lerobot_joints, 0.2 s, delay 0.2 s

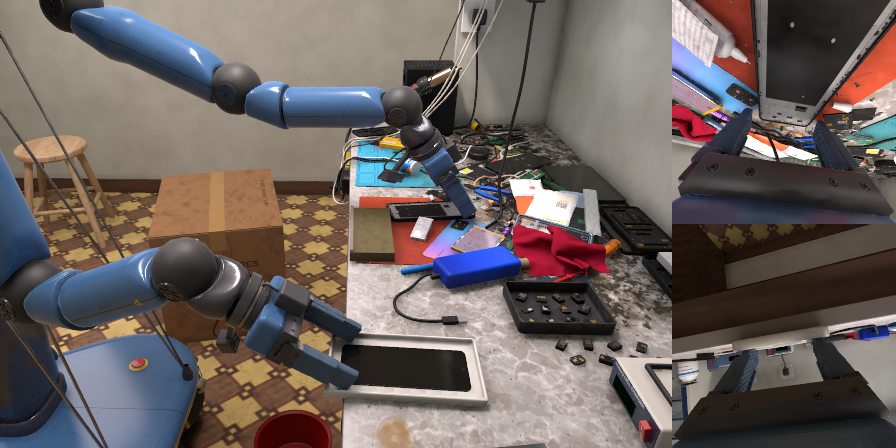R joints 22 8 111 19 -61 -19, 626 -369 22, 86 -5 -50, 5 100 0, 76. L joints -14 61 34 -11 -62 25, 840 69 29, 56 4 -83, -13 99 -4, 85. Torso joints 469. Camera 631 -881 474, -3 88 -47, 100 3 0
{"right_j1.pos": 22.0, "right_j2.pos": 7.5, "right_j3.pos": 110.6, "right_j4.pos": 18.8, "right_j5.pos": -61.1, "right_j6.pos": -19.2, "right_grip.pos": 81, "left_j1.pos": -13.7, "left_j2.pos": 60.6, "left_j3.pos": 33.7, "left_j4.pos": -11.2, "left_j5.pos": -61.9, "left_j6.pos": 24.5, "left_grip.pos": 90, "t1.pos": 468.8}

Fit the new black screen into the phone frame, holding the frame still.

{"right_j1.pos": 22.0, "right_j2.pos": 7.5, "right_j3.pos": 110.5, "right_j4.pos": 18.7, "right_j5.pos": -61.1, "right_j6.pos": -19.2, "right_grip.pos": 81, "left_j1.pos": -13.7, "left_j2.pos": 61.6, "left_j3.pos": 30.4, "left_j4.pos": -11.4, "left_j5.pos": -59.6, "left_j6.pos": 25.0, "left_grip.pos": 90, "t1.pos": 468.8}
